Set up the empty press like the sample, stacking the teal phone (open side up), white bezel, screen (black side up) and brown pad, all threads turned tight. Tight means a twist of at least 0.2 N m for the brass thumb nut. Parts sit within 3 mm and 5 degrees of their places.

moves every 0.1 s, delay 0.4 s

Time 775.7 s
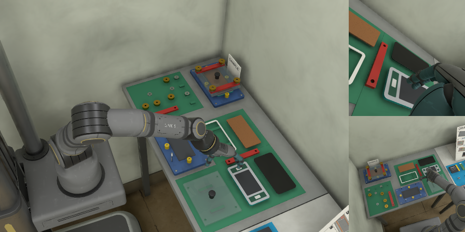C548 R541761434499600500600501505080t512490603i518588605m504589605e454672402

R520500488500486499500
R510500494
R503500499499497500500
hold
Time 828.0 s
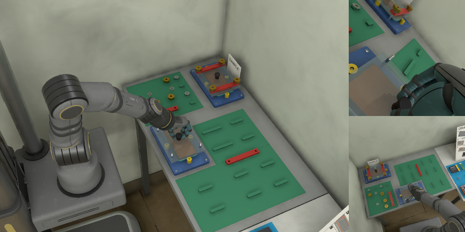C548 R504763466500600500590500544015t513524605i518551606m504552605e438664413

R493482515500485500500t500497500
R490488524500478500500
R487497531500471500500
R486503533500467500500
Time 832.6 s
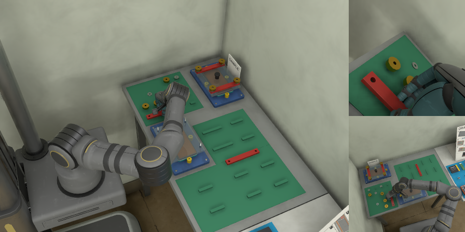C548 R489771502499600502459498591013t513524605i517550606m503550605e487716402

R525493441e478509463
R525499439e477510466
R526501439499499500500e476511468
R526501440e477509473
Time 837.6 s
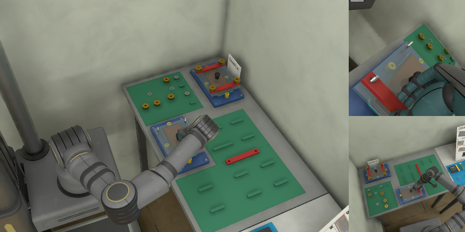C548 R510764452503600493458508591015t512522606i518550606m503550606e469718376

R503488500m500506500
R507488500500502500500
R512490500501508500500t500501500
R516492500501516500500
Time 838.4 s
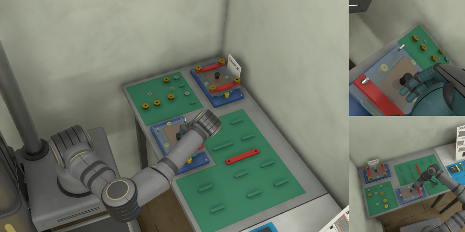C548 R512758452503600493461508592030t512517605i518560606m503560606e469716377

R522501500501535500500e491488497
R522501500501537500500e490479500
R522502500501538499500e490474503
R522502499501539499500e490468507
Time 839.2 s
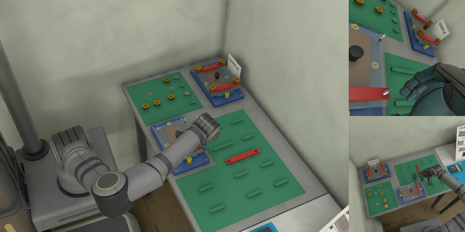C548 R527757452498600494537506593030t512518605i518561606m503560606e464706376

R522502500501543499500
R522501500501544498500e505467547
R522500500500543498500e510479544
R522500499500543498500e515490539
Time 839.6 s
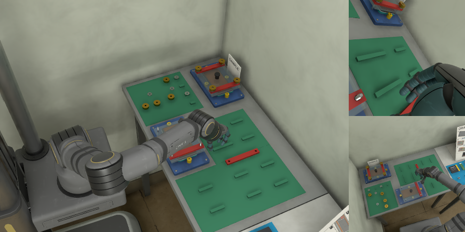C548 R535758452496600497577505563030t512518605i518561606m503560606e462692383

R522501499500542498500e520499535
R522501499500542498500e523507531
R520502500500540499500e525512529
R518503500500539499500e526516527
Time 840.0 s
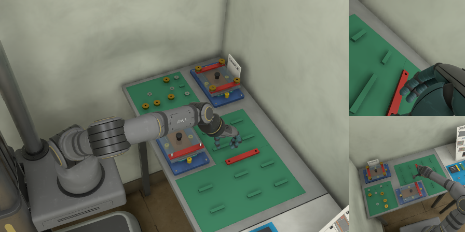C548 R543758452496600499599504515030t512518605i518561606m503560606e464680399

R515504500499537499500e525519526
R513504500499536499500
R510504500499533499500
R508504500499531499500
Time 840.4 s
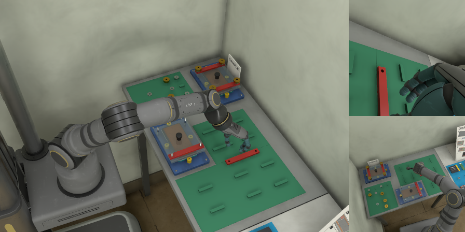C548 R551759452498600501593502464030t512518605i518561606m503560606e471681411

R505505500499528500500
R502505500499524500500
R500503500500516500500
hold
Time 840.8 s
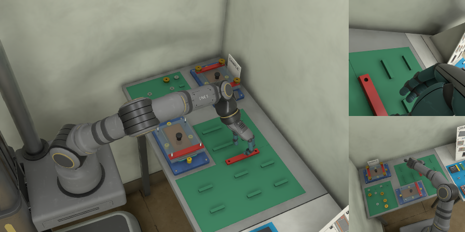C548 R556760452500600501568501427030t512518605i518561606m503560606e480688420

R500500500500502500500
hold
hold
R501506500
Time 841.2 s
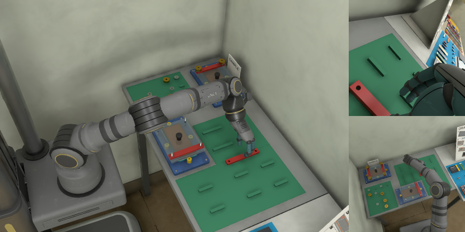C548 R557762452500600500543500410030t512518605i518561606m503560606e484694427

R503514501499500499500
R503522502
R503526502498500499500e508516503
R502524501
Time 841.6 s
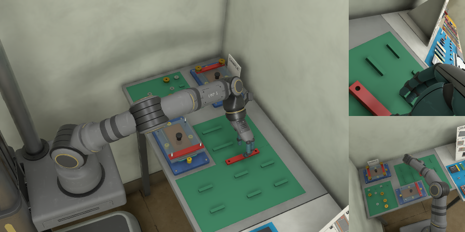C548 R557762452500600500541500409030t512518605i518561606m503560606e484694428

R502518500
R501510500
hold
hold
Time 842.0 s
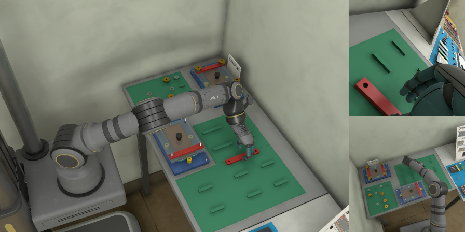C548 R558768452501600498541498409030t512518605i518561606m503560606e486698429

hold
Rt500505500i500494500m501494500
hold
Ri500494500m500494500
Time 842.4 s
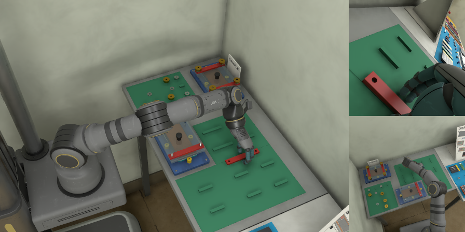C548 R559773452501600498541498409029t512518605i518561606m503560606e487701429

Rt500506500i500494500m500494500
Rt500506500i500494500m500494500
Rt501507500i500494500m500494500
Rt501509499i500493499m500493499
R500502498t500510499i500493499m500493499
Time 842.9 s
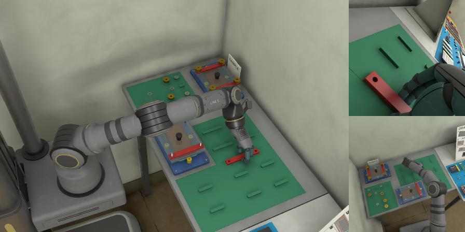C548 R558773453501600498541498409022t512520605i518555606m503555606e487701429

Rt501509498i499497499m500498499
Rt501514496i499495498m500498498
Rt502519494i499492496m500497497
Rt502520494m500496497
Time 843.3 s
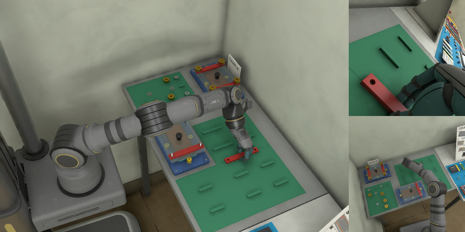C548 R558773453501600498541498409015t512521606i518548606m503548606e487701429

R500496498i499491497m500495498
R500487498i499491497
R497472500t501518495
R492458504t501517495i500489496m501494497
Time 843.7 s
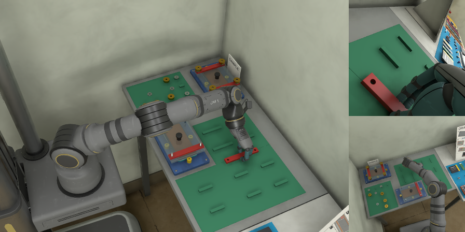C548 R558773453501600498541498409013t512522605i518548605m503548605e487701429

R479456509
R463466516
R450481522e480471495
R443492525501500501500e481475497
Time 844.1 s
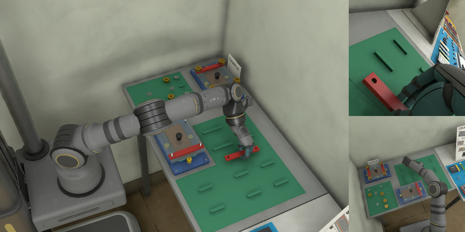C548 R558767453501600498541498409013t513523605i517549606m503549606e486699429

R441498526e482479499
R440500526e482481503
R440501526e484483506
R440501526e485485508
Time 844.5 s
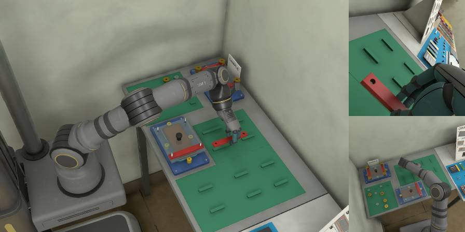C548 R545756459501600498541498409013t513523605i519549606m504549606e480688428

R441501526501501501500e486487509
R442501525e487490510
R450501522
R461501517
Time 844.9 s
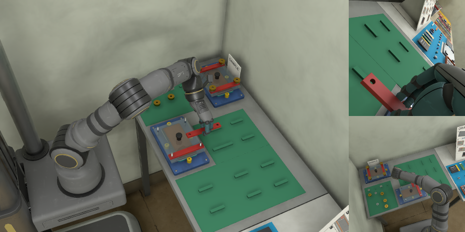C548 R523756468501600499541498409013t513523605i519549606m504549606e473680428

R475500511
hold
R496500502
R500500500
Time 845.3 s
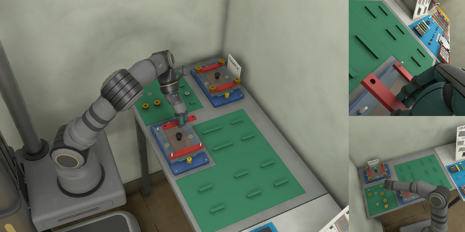C548 R504756476501600499541499409013t513523605i519549606m504549606e468676432

hold
hold
R501500499501500501500
R501501499502500501500
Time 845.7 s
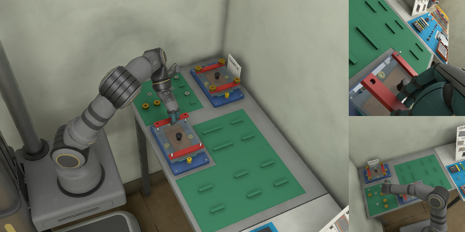C548 R499756479501600500541499409013t513523605i519549606m504549606e467675434

R502503499503500501500
R501504499502500501500
R501505499
R501505499
R501506499
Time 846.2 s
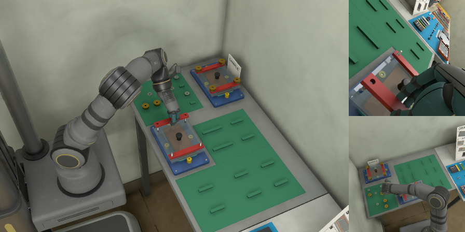C548 R499757479500600501541501409013t513523605i519549606m504549606e467675433

R500506499
R500505500
hold
hold
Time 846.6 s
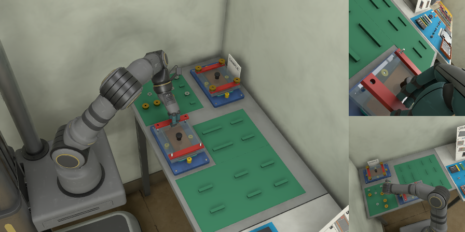C548 R499759478499600502541502409013t513523605i519549606m504549606e468676433

hold
hold
R501500498
R501500498500499500500
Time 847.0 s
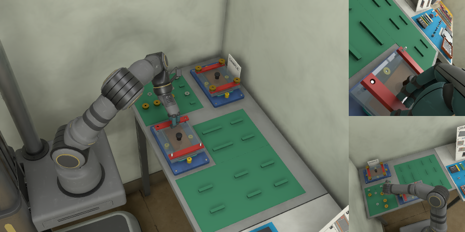C548 R499760478499600502541502409013t513523605i519549606m504549606e468676433

R501502498
R500503499
R500505499
R500505499
R501505499
R501505499
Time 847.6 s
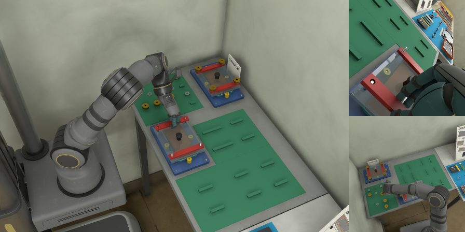C548 R499761478499600502541502409013t512523605i519549606m504549605e468676433

R501505499
R500504500
R500503500
hold
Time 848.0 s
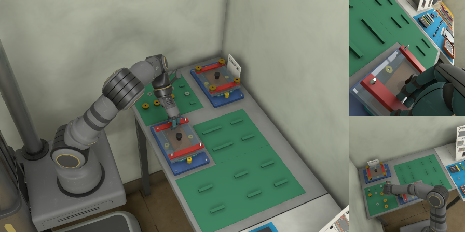C548 R499763478499600502541502409013t512523605i519548606m504549605e469677434

Ri498488495m500494498
hold
hold
Rt500509498i500494498m500497499
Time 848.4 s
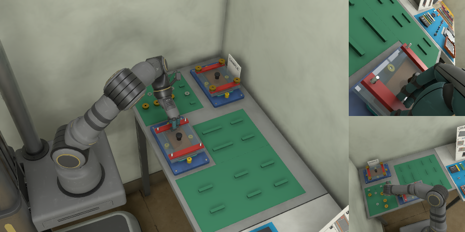C548 R499764478499600502541502409013t512523605i519548606m504549605e470678434

R500499499t501500500i501500500m501500500
R500498500t500499500i501501500m500501500
R500497500t500499500i501502500m500502500e502501498
R501492500t500499500i500502500m500503500
R501486499t500498500i500503500m500503500
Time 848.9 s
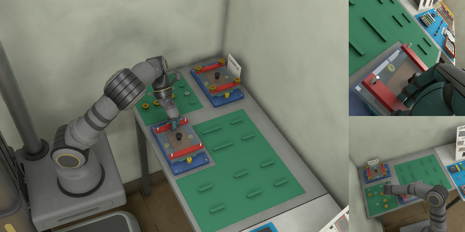C548 R499764478499600502541502409013t512523605i517548606m503549606e470678434

R500482499t500493499i500510499m500509499
R500482499i500511499m500511499
R500488500t501497500i500509500
R501494500m500504500
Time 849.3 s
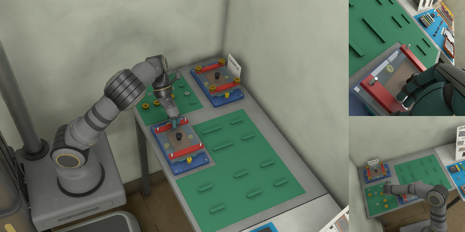C548 R499763478499600502541502409018t512521605i518551606m504552606e470678434

Rt500501500m500501500
hold
hold
hold
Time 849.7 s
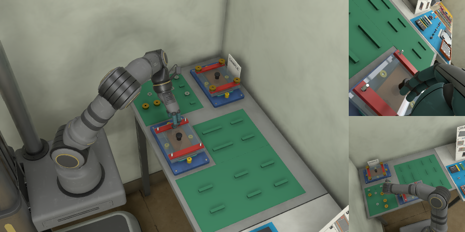C548 R499757478499600502541502409034t512515605i518562605m504562605e467675432

Rt500497501i499504501m500497499
Rt500489501i498513501m500486490
Rt500480500i496521500m501475473
Rt501478498i496522497m501479464
Rt501483498m501489469
Rt500490498i498506498
hold
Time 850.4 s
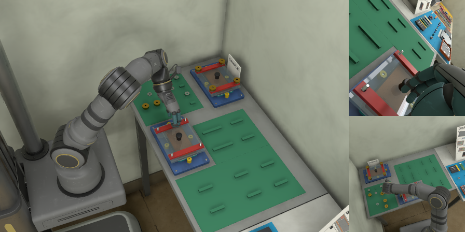C548 R499757478499600502541502409039t512510606i517570607m504553599e467675432

Rm501500497
R500499500t500503501i500497501
R499496501t500508501i500491499m500500499
R498493504t500511497i500488495
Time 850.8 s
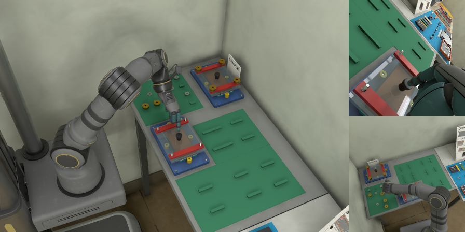C548 R499757478499600502541502409059t513490603i513587605m505537564e467675432

R495494510500499500500t500512492i500488489
R492497517500496500500t500511487i500490487
R489502524500488500500t500510489i500490492e505506511
R487504528500480500500t501512493i501490496e505506512
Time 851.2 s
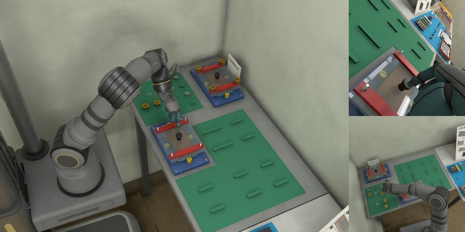C548 R499756479499600502541502409052t513494604i513581605m505537562e467675433

R485506531500473500500t501511497i501491499e503505512
R484507532500469500500t501508499i501495500e500503511
R484507533500465500500t500503499i500497500e499502510
R485507533500463499500i500499500e499501508
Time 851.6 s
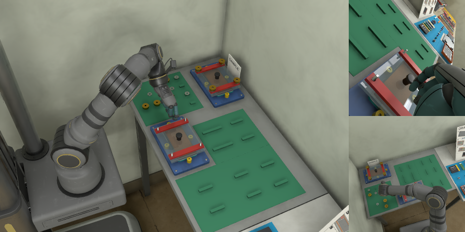C548 R496756485499600502549502413030t513509592i513567592m505537562e467675435

R485507532500461499500e500501505
R484507532500460500500t500498500i500499500e501501503
R484507532500460500500t500501500i501497499m500500499e501502502
R485507532500460500500i500500499m501500500e502502501
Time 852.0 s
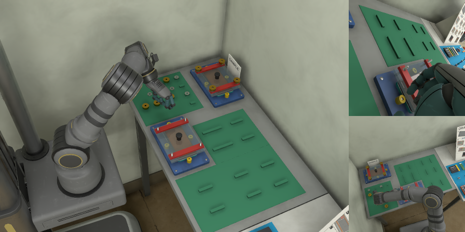C548 R490758497498600501579502439018t514518591i514560592m505537562e468677439

R485507531501461500500i500501500e504503500
R485506530501462500500m500500501e505504499
R487505526501464500500e506504497
R489505522501466499500e506504495
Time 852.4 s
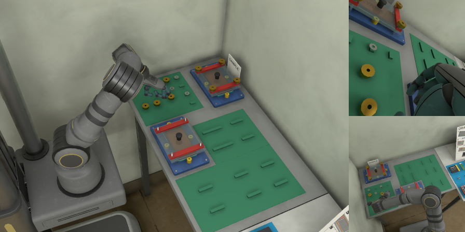C548 R484761509499600499599501484017t514518590i514558591m505537562e468678441

R493504516501470500500e507503492
R495503512501474500500e506503491
R498501506500483500500e504502493
R499500502
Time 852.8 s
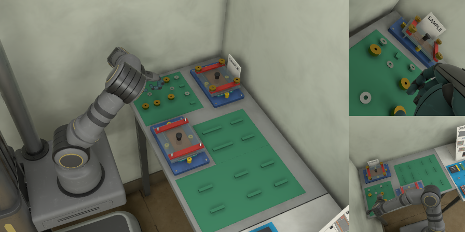C548 R479763519500600499595501530017t514519590i514560591m505537563e469679441

hold
hold
R501506502
R501514505
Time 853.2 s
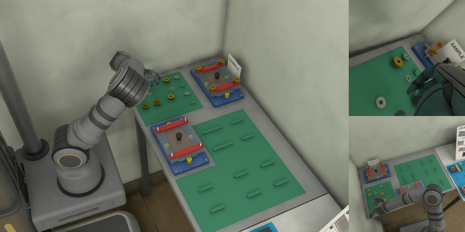C548 R477764523500600499583500556017t514519590i514560591m505537563e471680439

R500524508
R500529509
R500527506
R500520503501500500500
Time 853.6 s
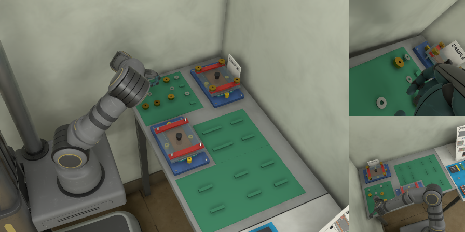C548 R477766524500600500582500557017t514519590i514560591m505537563e472680439

R500511500
hold
hold
hold
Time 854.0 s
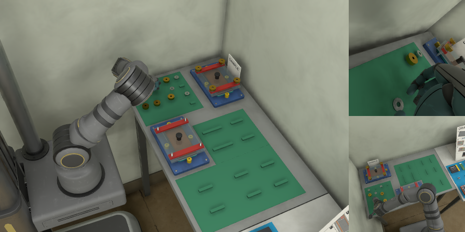C548 R477775527500600499582500557017t514519590i514560591m505537563e474685445

Rt501505500i501496500
hold
hold
Ri500496501
Ri500496501
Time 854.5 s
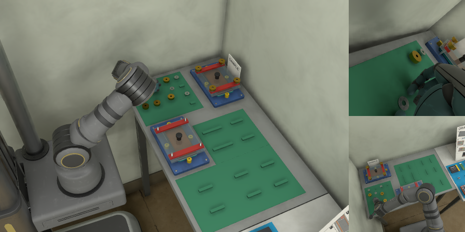C548 R477777527500600500582499557017t514519590i514560591m505537563e475687447

Rt500502501i500496501
R500501499t500502500i500495500
Rt500503500i500495500
Rt500503500i500495500
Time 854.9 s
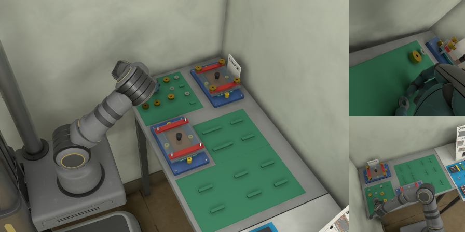C548 R477777527500600500582499557010t514523590i515556591m505537563e475687447

Rt500503500i500495500
Rt500499500i500499500
Rt500502498i500497498m500500498
R501498497m500500497
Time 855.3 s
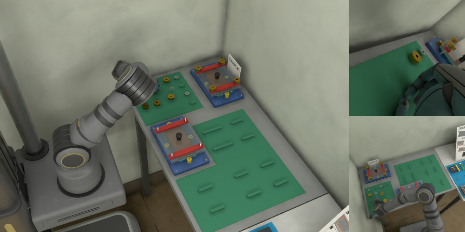C548 R477777527500600500582499557006t515526591i515551591m505537563e475687447

R503490495t501504499i501496499e500496491
R510483487m500500497
R519479476m500500497
R528480464500501500500t500504498
R533482457i500496498m500500497
R535484454e487483454
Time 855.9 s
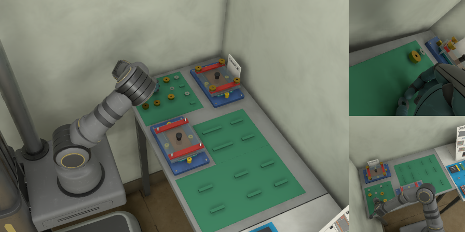C548 R477776526500600500582500557006t515525590i515551591m505537560e475686446

R536484454500501500500e485487455
R536485454m500501498e484490457
R536485454499502500500e481492460
R535486454e483496462
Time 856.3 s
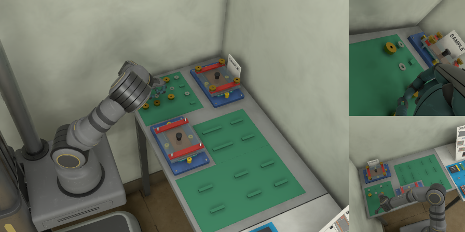C548 R486769516500600500583500556005t515525591i515550592m505537557e472679433

R535486456500502500500
R530491463
R522498473500501500500
R513503484
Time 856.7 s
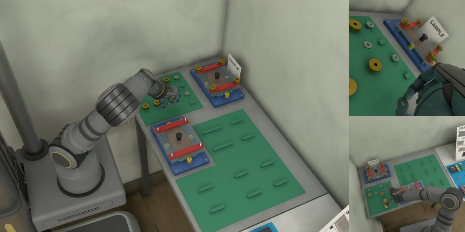C548 R498763499500600500583500555006t515525591i515550592m505538554e466675417

R506503493499501500500
hold
hold
hold
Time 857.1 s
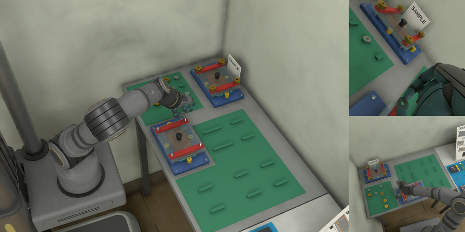C548 R509760486500600501584500554006t515525591i515550592m505538554e462675406

hold
hold
R501501500
R501503501
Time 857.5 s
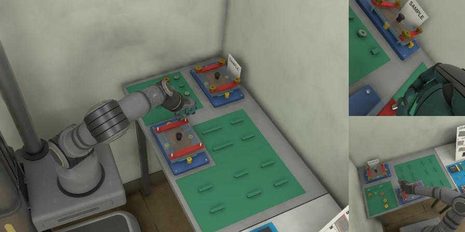C548 R511761484500600500585500553006t515525591i515550592m505538554e462676405

R500505501
R500506500
R500506500
R500506500
R500506500
R500506500
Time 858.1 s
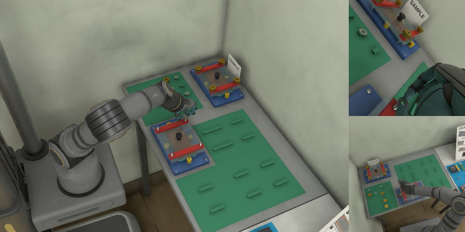C548 R511762484500600500585500553006t515525591i515550592m505538554e462676406

R501506500
R501505500
hold
hold
